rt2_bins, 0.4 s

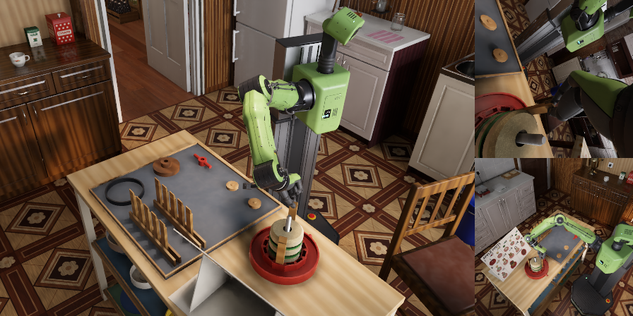R 464 -365 190, 26 32 -91, -71 70 5, 0, tips 15 38 124, 17 54 125, 7 45 63, -10 42 57. Base. Camera 1275 -977 1093, -72 36 -59, 42 91 3

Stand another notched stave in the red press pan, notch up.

0 127 132 156 155 110 89 255 128 128 128 128 128 128 128 128 128 128 128 128 128 128 128
